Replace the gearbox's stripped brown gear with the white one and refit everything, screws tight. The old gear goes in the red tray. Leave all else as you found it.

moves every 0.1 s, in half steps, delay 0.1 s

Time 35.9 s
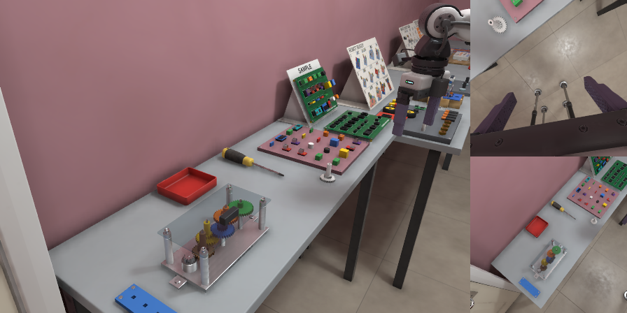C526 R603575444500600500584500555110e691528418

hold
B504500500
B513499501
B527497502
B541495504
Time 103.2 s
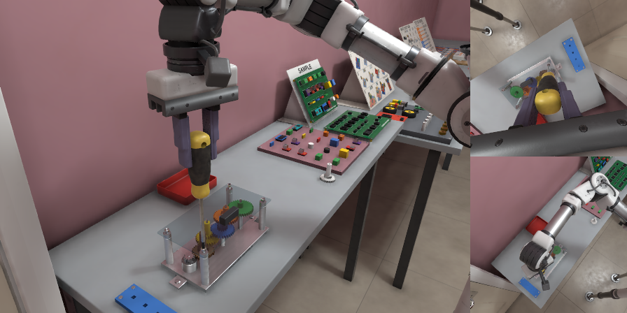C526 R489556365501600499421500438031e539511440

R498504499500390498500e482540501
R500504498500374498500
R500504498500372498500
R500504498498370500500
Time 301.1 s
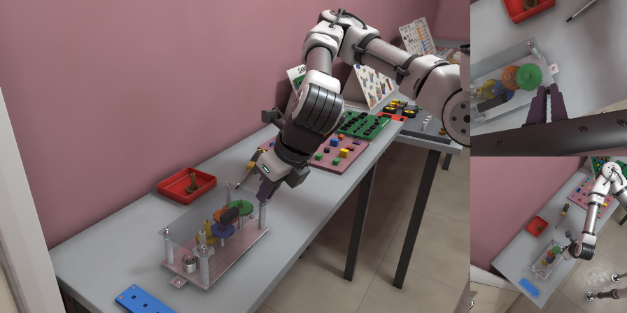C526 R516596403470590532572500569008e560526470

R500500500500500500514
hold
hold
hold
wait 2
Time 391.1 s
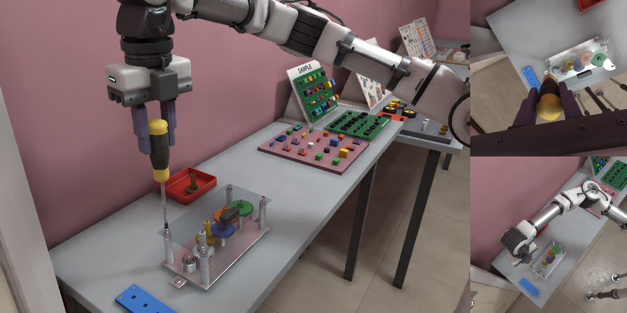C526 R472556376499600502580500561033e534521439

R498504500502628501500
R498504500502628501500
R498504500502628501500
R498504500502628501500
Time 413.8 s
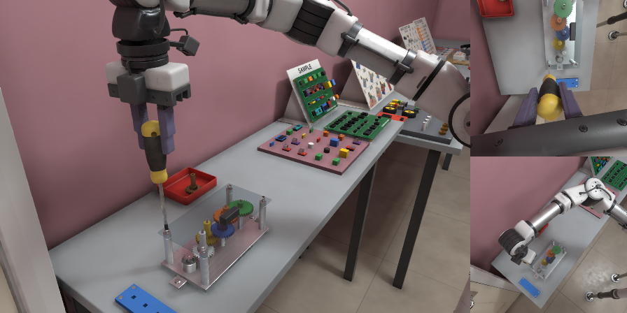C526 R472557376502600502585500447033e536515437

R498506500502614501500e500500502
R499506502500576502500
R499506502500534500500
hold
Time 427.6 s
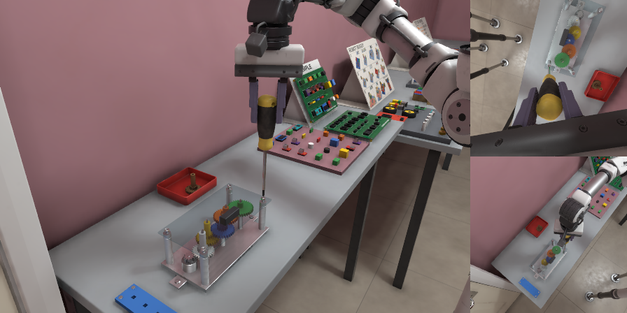C526 R516555402500600497400500500033e575510472

R500500500500376500500
R500500498500374500500e473530499
R500500500500374500500e483514496
R500500500500374500500e493498496
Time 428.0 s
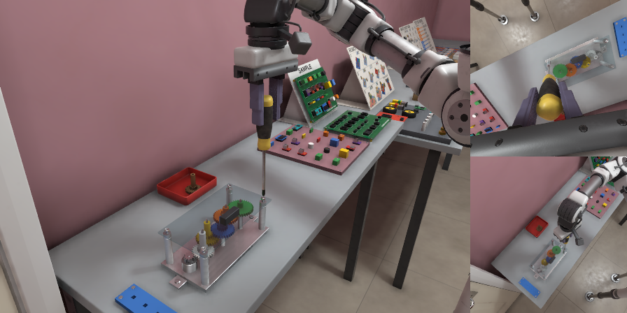C526 R515555402503600498435500424033e569520473

R500500500500374500500e493500496
R498500499500374500500e495496495
R498500499498374500500e497496497
R500498500498374500500e498500499
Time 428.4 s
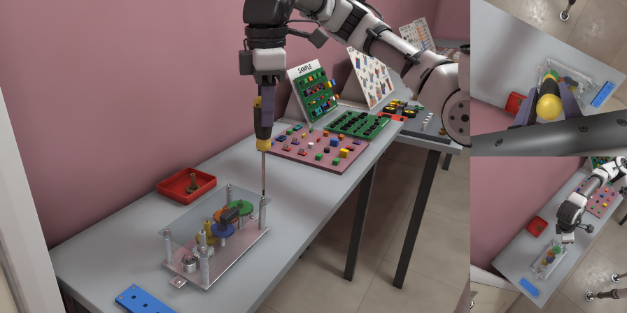C526 R515555402503600501516500401033e567520472

R502498500500374500500e500496498
R500500500500374500500e500496498
R500500500500374500500e500500500
R500500500500374498500e504496501
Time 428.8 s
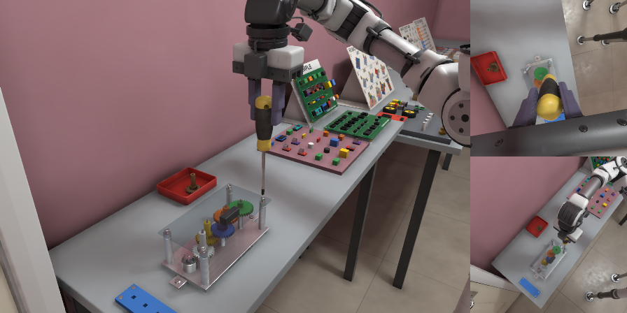C526 R515555402502600503579500439033e567519472

R502500500500374498500e502500501
R502500500500374500500e505502503
R500500500498374500500e505506505
R500500500498374500500e505504505
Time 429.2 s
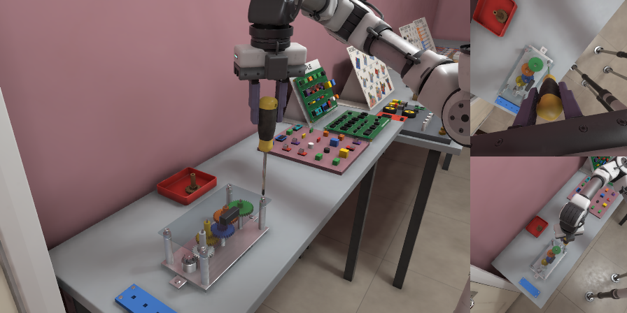C526 R516555402499600503595500532033e567519472

R500498500500374498500e505500505
R500500500500374500500e505502503
R500500500500382500500e505504503
R500500500500422500500
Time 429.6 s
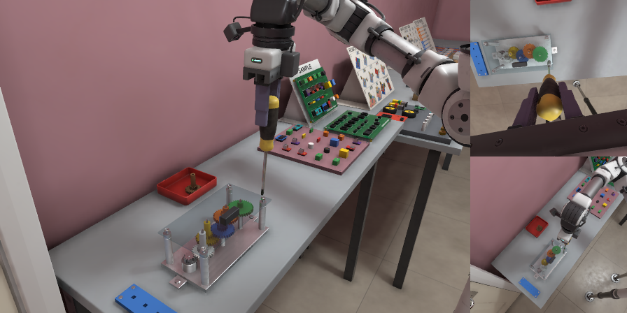C526 R516555402497600501547500588033e568520473

hold
R500500500500494500500
hold
hold
R502504500
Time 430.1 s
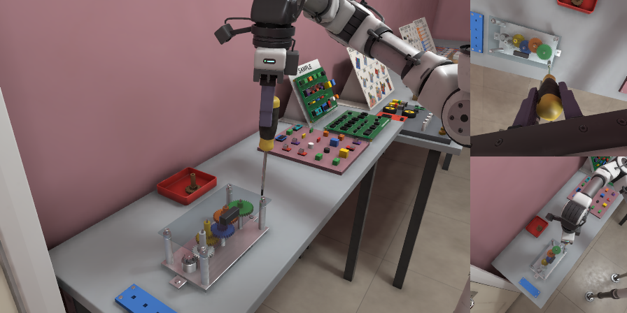C526 R516555402497600500514500599033e568521473

R502506500
R502510501
R500510502500508498500
R500508500500548498500
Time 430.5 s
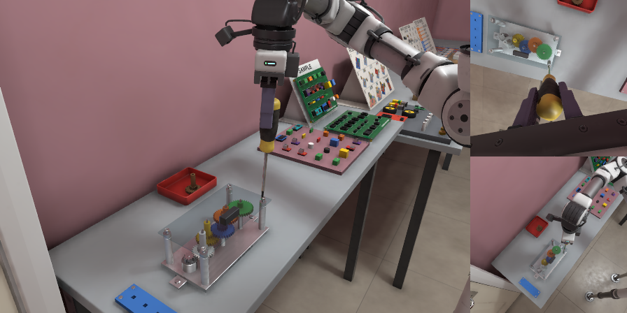C526 R516556402497600500514500599033e569522474

R498504499502594500500
R500504498502620500500
R500504500500628500500e516460490
R500504500500628502500e504482493
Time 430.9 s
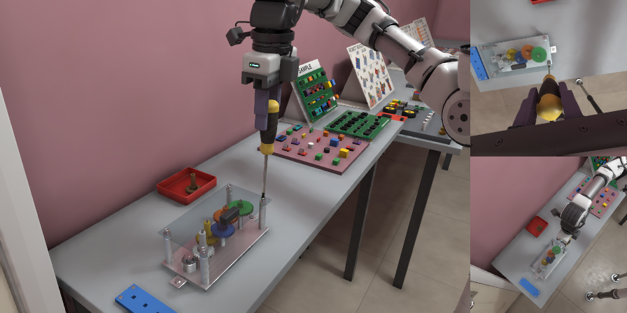C526 R516557402498600502553500585033e571515472

R498504500500628500500e497494495
R498504500502628500500e491502498
R498504500500628500500e497498497
R500504500502628501500e500496498
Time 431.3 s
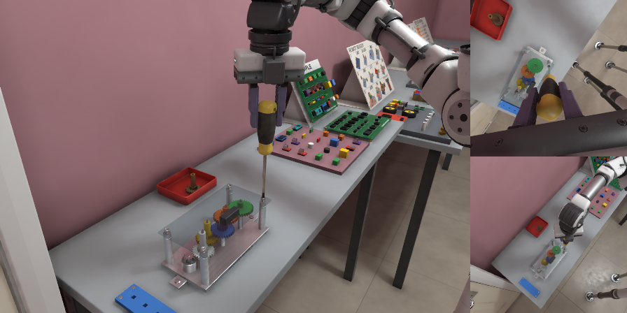C526 R516557402500600503600500503033e571512471

R500504500500628500500e498504500
R500504500502628500500e500498500
R499504502500628500500e502500501
R500504502500628500500e501508504
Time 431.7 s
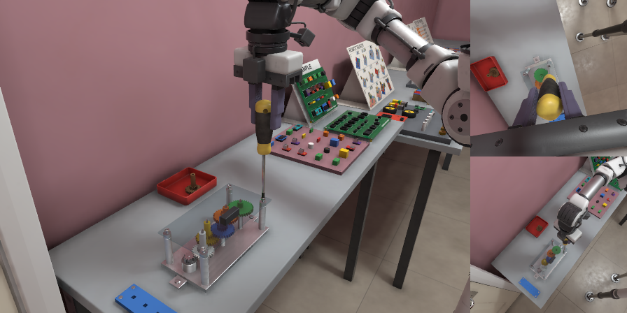C526 R515557402502600502566500425033e571512471

R500504502500628500500e503508505
R500504500502628500500e503504503
R500504500502628500500e501508506
R500504500502628500500e501510506
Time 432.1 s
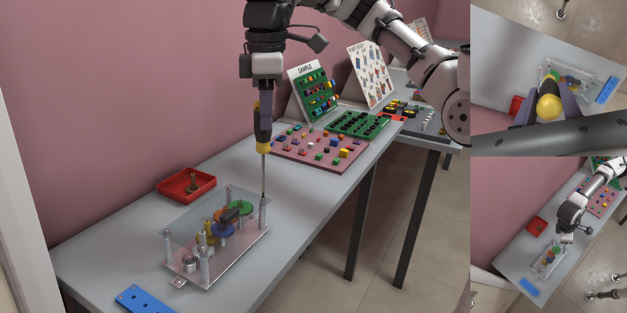C526 R515557402503600499496500400033e572512471

R500504502500628500500e508504506
R500504502500628500500e508506506
R502504500502628500500e509498504
R502504500502628500500e509494502
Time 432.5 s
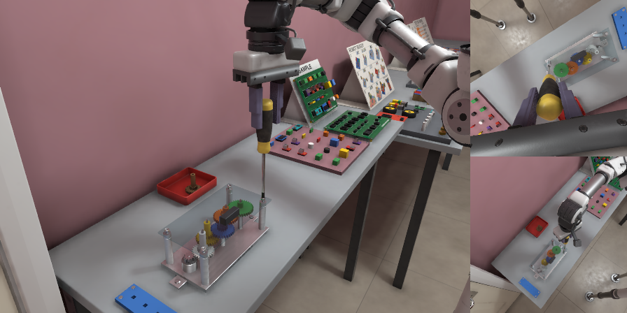C526 R516557402502600497420500440033e573513473

R502502500502620500500e517476496
R500496500500574500500
R500488500500516500500
R498488499500450500500
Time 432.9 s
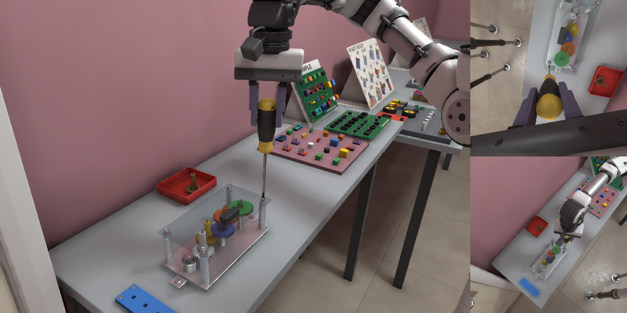C526 R516557402499600497402500521033e576510472

R500492498500404500500
R498498500500380500500
R498500500500374500500
R500500500500374500500e473534501
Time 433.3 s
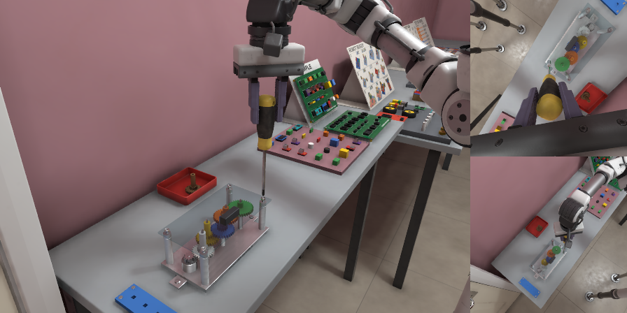C526 R516555402501600497405500469033e572516473

R500500498500374500500e483516498
R500498500500374500500e495494495
R500500500500374500500e499488494
R500500500500374500500e497496497
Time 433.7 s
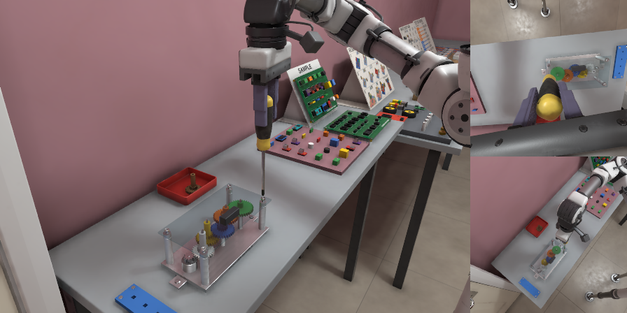C526 R516555402503600499462500407033e567520473

R500500498498374500500e497496497
R500500498498374499500e497496497
R500498500500374500500e500496498
R500500500500374500500e500498498
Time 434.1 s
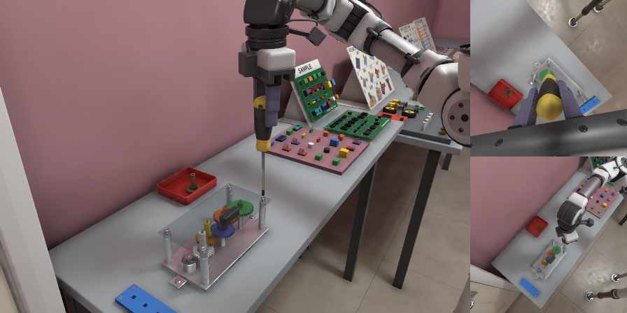C526 R515555402503600501546500411033e567519472

R500500500500374500500e496508501
R500500500500374498500e500502502
R502500500500374498500e507494502
R502498500500374500500e505500503
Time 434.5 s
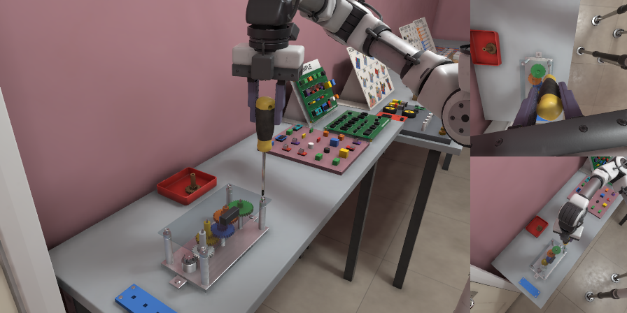C526 R515555402501600503598500478033e567520472

R502498500498374500500e505502503
R500500500498374499500e501512506
R500500500500374498500e505502505
R500500500500374500500e507500504
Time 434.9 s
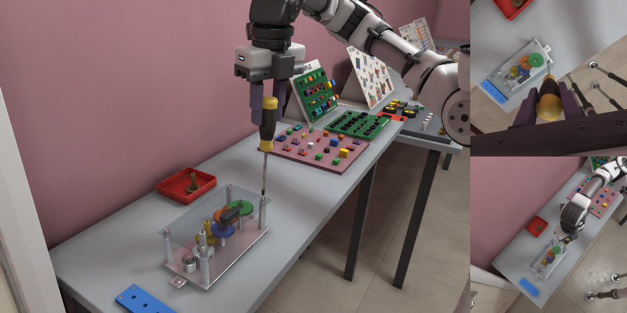C526 R516555402498600502580500560033e568520473

R500500500500382500500e505504505
R500500500500422500500
R500500500500466500500
hold
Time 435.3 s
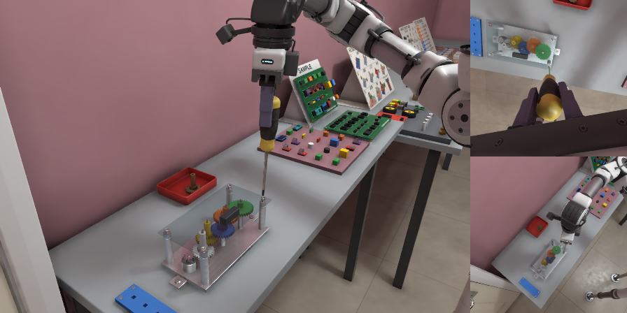C526 R516555402497600501520500598033e568521473

hold
R500502500
R500506500
R500510500
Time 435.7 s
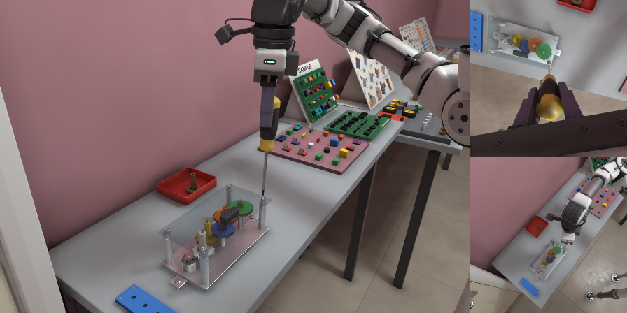C526 R516555402497600501514500599033e568522473

R500512500500508500500
R500508500500548500500
R500504500500594502500
R500504500500622502500
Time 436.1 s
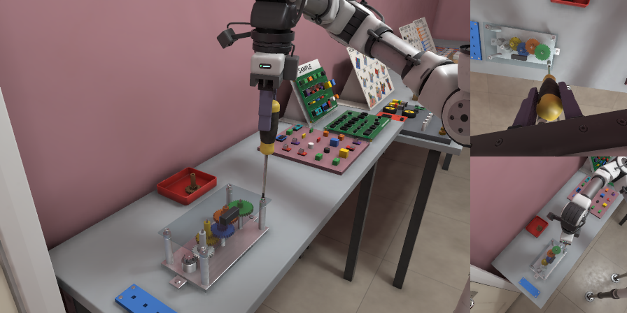C526 R516557402497600501533500594033e569521474

R498504500500628500500e517452487
R498504500500628500500e505472488
R498504500502628500500e497492495
R500504500502628501500e491506498
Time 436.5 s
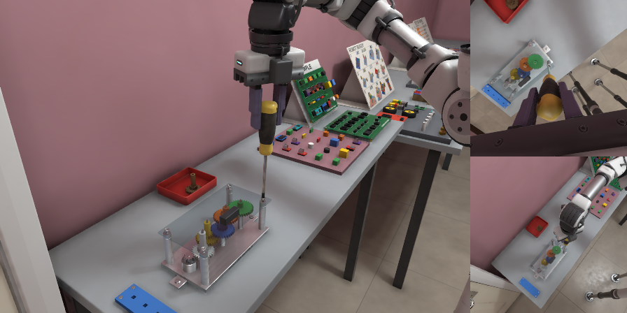C526 R516557402499600503589500545033e572512471

R499504502500628500500e497498497
R499504502500628500500e498500499
R498504500500628500500e496506501
R500504500502628501500e500500500
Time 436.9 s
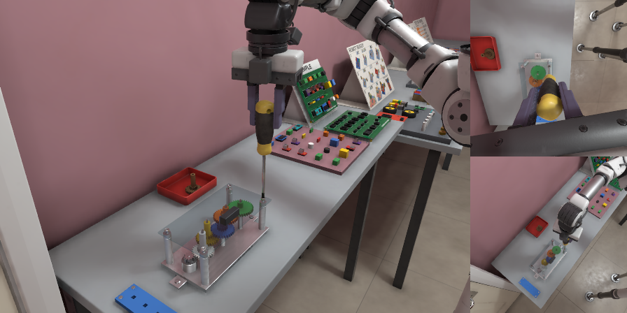C526 R515557402502600502587500450033e571511471

R500504500502628500500e502500501
R500504502500628500500e502502501
R500504502500628500500e505504505
R500504502500628500500e503508505
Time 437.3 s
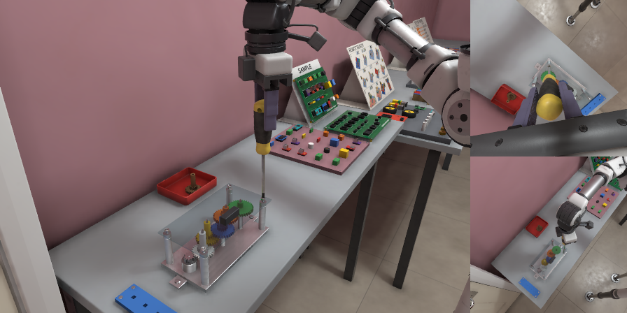C526 R515557402503600500517500401033e571512471

R500504500502628500500e501510506
R500504500502628500500e506506507
R500504500500628500500e506506507
R500504502500628502500e506510507
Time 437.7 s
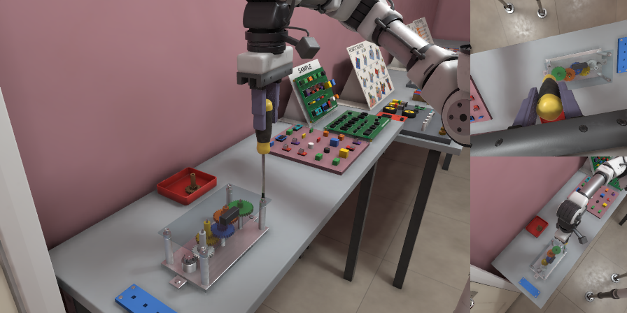C526 R515557402503600498435500424033e572513472

R500504500500628500500e511496503
R500504500500628500500e509498502
R502502500502618500500e514482498
R500496500500574500500
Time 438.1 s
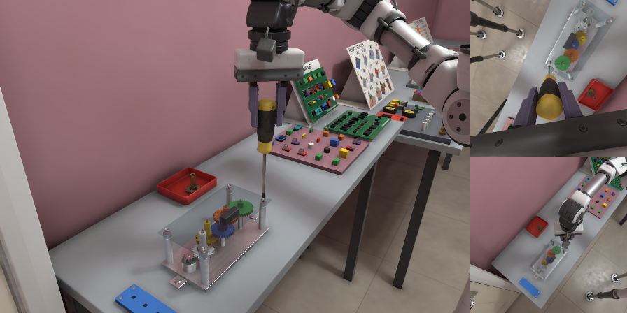C526 R516557402500600497400500501033e574512473

R500488500500516500500
R500486500500448500500
R500492498500402500500
R498498500500380500500
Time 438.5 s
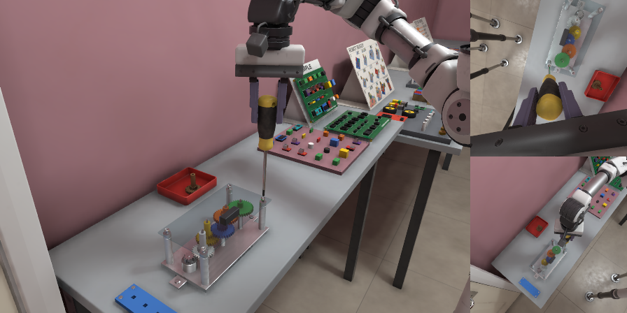C526 R516555402500600497400500500033e575511472

R498500500500376500500
R500500500500374500500e477528500
R500500500500374500500e486508495
R500500500500374500500e495496495
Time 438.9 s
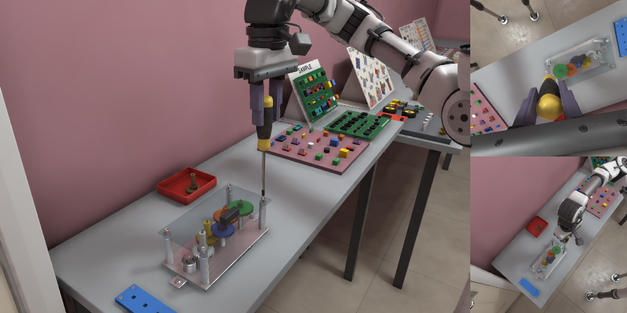C526 R516555402503600498435500424033e568521473

R500500500500374500500e495496495
R500500498500374500500e495498497
R500498498500374500500e497494497
R500500500500374498500e497496497
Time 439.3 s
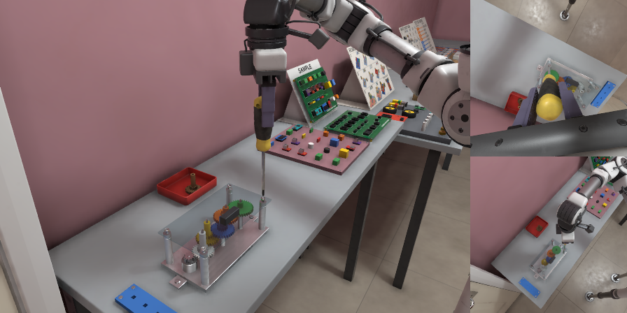C526 R516555402503600501505500400033e567520472

R500500500500374498500e498498499
R500500500498374499500e502496500
R500498500498374500500e502500501
R500500500500374500500e502500501
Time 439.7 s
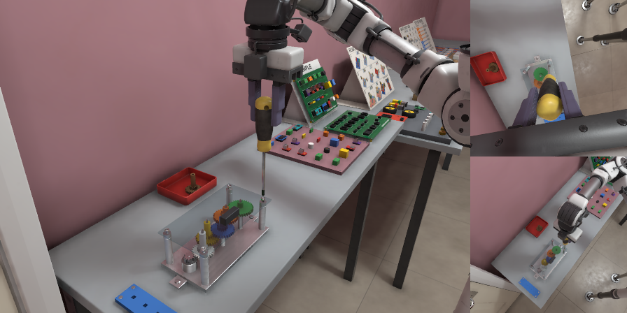C526 R515555402502600503586500448033e567519472

R500500500500374500500e502502501
R500500500500374500500e503504503
R500498500498374499500e507500504
R502500500500374498500e505502505
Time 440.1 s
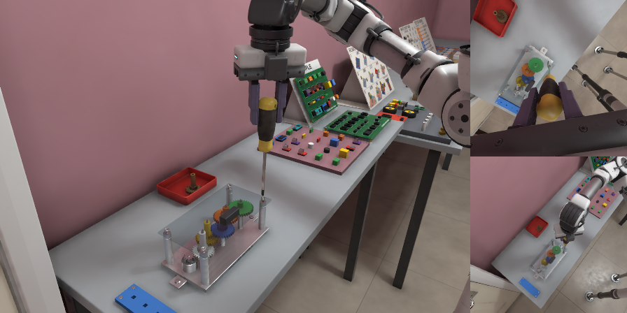C526 R516555402499600503595500532033e567520472

R502500500500374500500e505504505
R500500500500374500500e507500504
R500500500500382500500e501510504
R500500500500422498500
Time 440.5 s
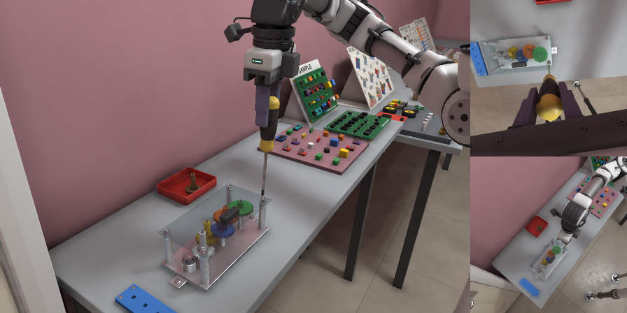C526 R516555402497600501537500593033e568520473

hold
R500498500500494500500
hold
hold
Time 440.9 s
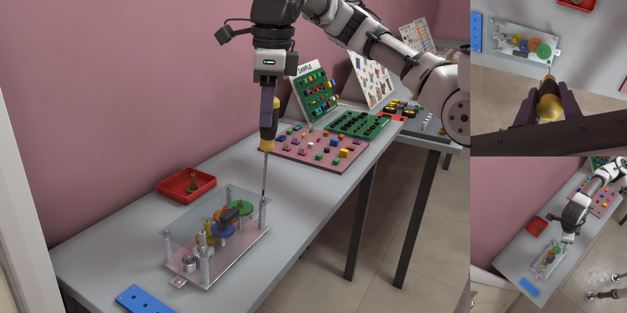C526 R516555402497600501514500599033e568522474

R498502499
R496504499
R498504499
R500504500
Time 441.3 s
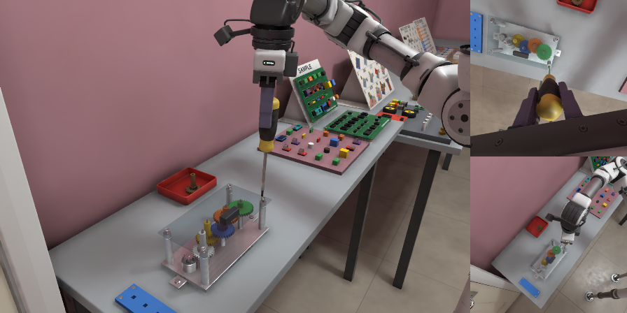C526 R515556402497600501514500599033e568522473

R500508500
R500510500500508500500
R500510500500548500500
R500510502500594500500
